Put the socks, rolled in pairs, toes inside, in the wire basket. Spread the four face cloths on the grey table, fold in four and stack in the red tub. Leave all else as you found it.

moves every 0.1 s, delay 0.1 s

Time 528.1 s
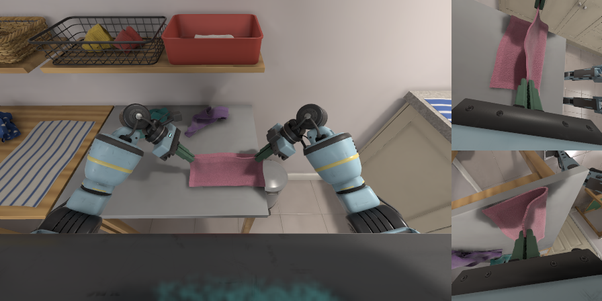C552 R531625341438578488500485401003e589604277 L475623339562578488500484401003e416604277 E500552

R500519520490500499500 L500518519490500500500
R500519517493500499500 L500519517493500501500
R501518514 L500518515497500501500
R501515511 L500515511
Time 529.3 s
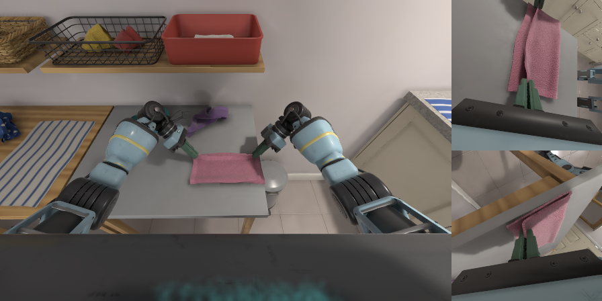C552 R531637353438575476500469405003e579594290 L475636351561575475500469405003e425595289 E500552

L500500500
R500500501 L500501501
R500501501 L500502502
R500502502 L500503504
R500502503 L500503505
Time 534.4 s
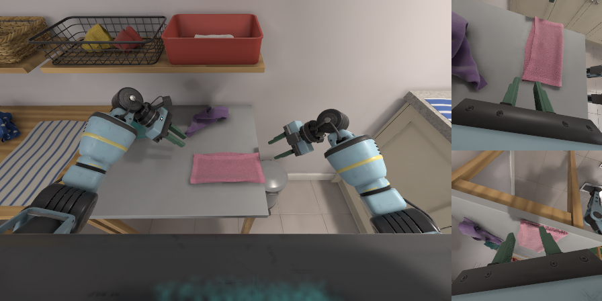C552 R549629353437577514531541414050e600602272 L465621357562579497499497400030e414595286 E500552

R505505495514494501504
R505505495514494501500
R504505496514494501500
R502505495513495501500
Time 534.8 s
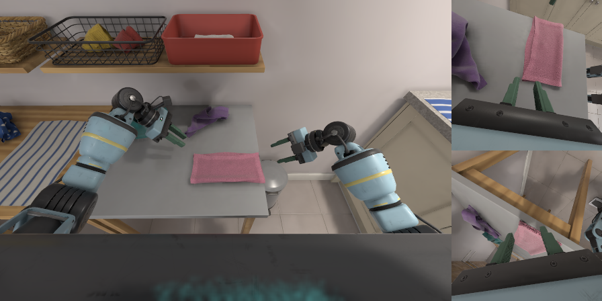C552 R551631351435572524538559429054e604605264 L465621357562579497499497400030e414595286 E500552

R500505495513495501503
R499506495513494501500e499509483
R499507495514494501500
R498509494515494501500
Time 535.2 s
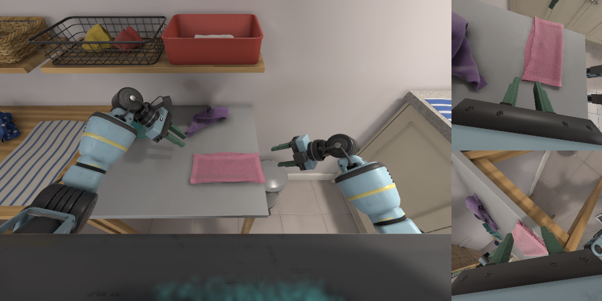C552 R551634349431565533543572446057e606609257 L465621357562579497499497400030e414595286 E500552

R498510494515493501504
R497511493516493501500
R496511493516493501500
R495512493515493501500
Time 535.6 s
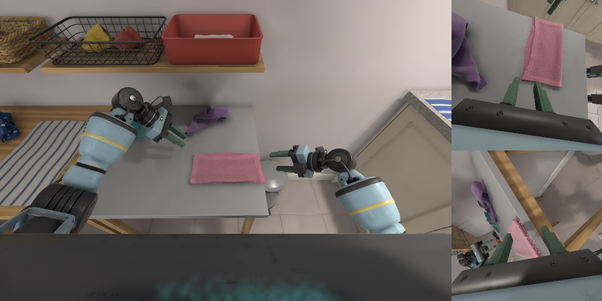C552 R550639346427555540546583469061e605612249 L465621357562579497499497400030e414595286 E500552

R495512494514494501503
R495511495513495501500
R494509495511495500500
R494507496508496500500
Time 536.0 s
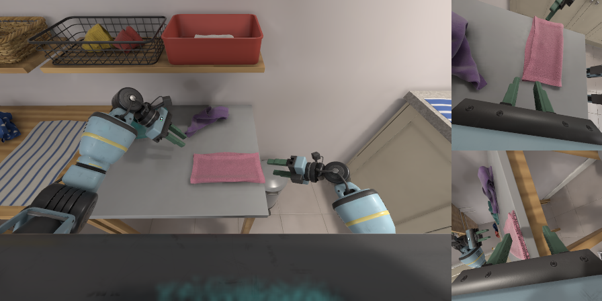C552 R548643343422545544547588492064e603615243 L465621357562579497499497400030e414595286 E500552

R492506498506498501500
R487505501
R483503503
R480501505
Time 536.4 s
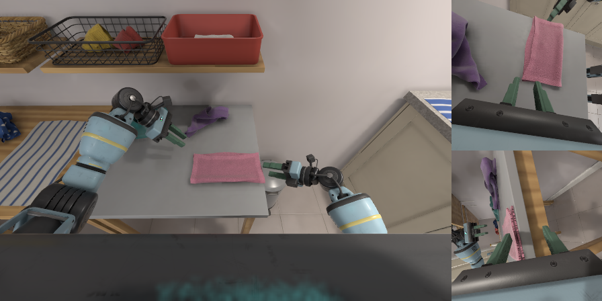C552 R543646343421542545546589499064e599617242 L465621357562579497499497400030e414595286 E500552

R480501506
R488501504
hold
hold
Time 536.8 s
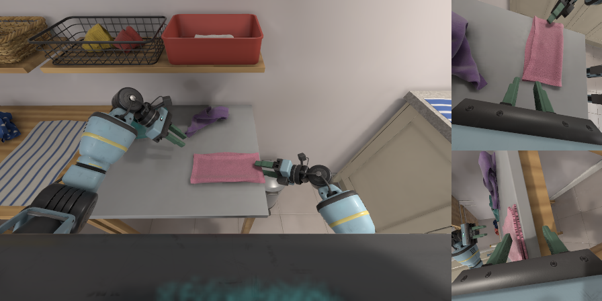C552 R537646345421542545546589499064e596618244 L465622357562579497499497400030e414595286 E500552

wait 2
R500501500
R500502500
R500503500501499500500
R500505500
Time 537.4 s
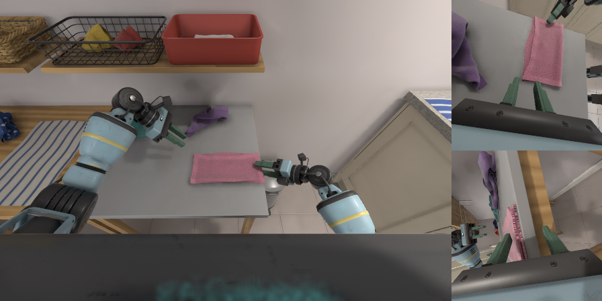C552 R537647345421542545546589499064e595618244 L465621357562579497499497400030e414595286 E500552

R500505500500500499500
R500505500
R500506500
R500506500
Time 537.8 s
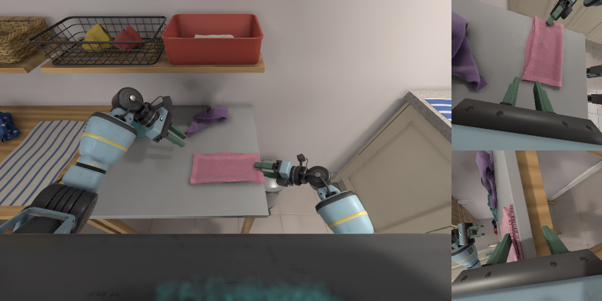C552 R537649345421542544547588500064e595618245 L465621357562579497499497400030e414595286 E500552

R500500500
hold
hold
hold
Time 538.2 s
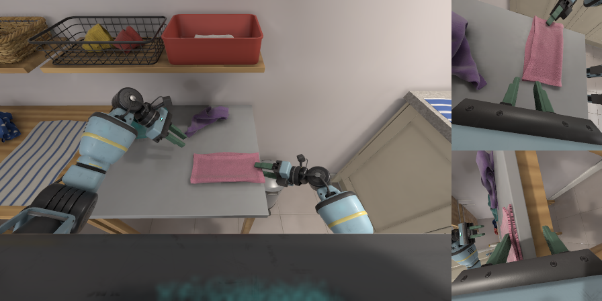C552 R537649345421542544547588500064e595618245 L465622357562579497499496400030e414595286 E500552

hold
hold
R502501500
R503501500
R505501500
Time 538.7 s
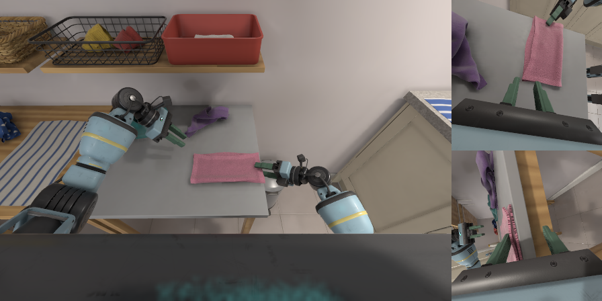C552 R537649345421542544547588500064e595618245 L465621357562579497499497400030e414595286 E500552

R507501500
R509501500
R509501500
R509501500
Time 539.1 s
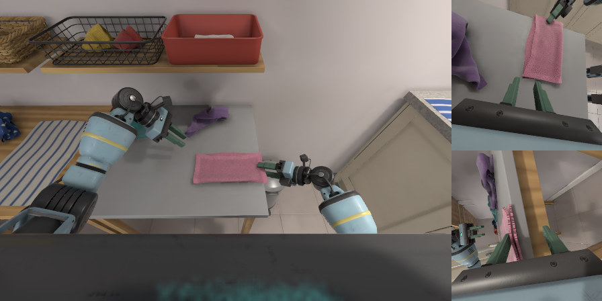C552 R540649345421542545547588500064e596618244 L465621357562579497499497400030e414595286 E500552

R508501500
R506501500
R504501500
hold
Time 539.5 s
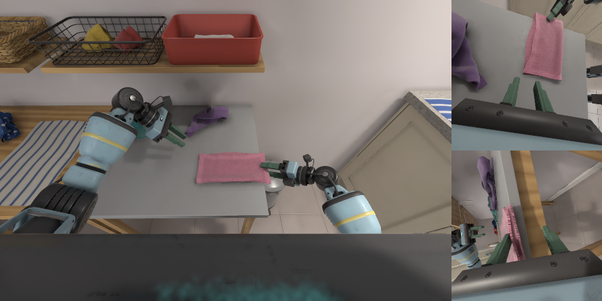C552 R543649345421542544547588500064e598617244 L465621357562579497499497400030e414595286 E500552

R501501500
R501501500
hold
R500501500499500499495
R499499500
R497497500500500500490
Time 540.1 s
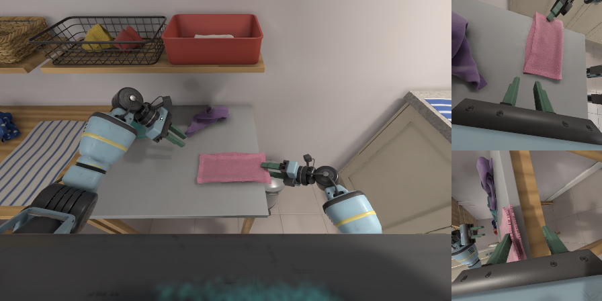C552 R543648345421542544547588500061e598617244 L465621358562579497499497400030e414595286 E500552

R494495499
R492493498500500500494
R491491499
R493491499500500499493
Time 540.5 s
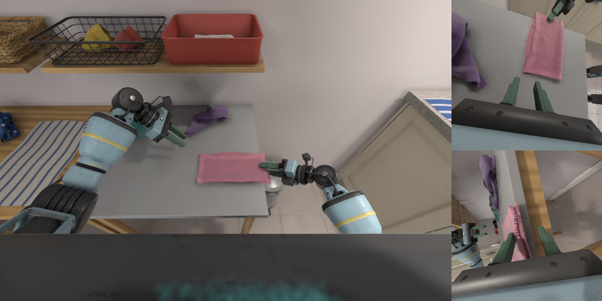C552 R540646344421542544547588500048e598617244 L465622357562579497499497400030e414595286 E500552

R496491500
R499494500499500500493
R500495500
R502496500500500500493
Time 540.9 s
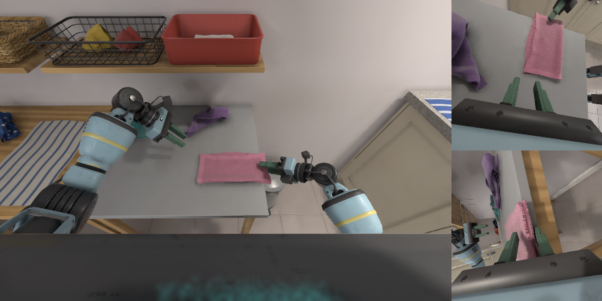C552 R539643344421543544547588499034e599617244 L465621357562579497499497400030e414595286 E500552

R502496500
R502496500500500500494
R501497500
R500497500
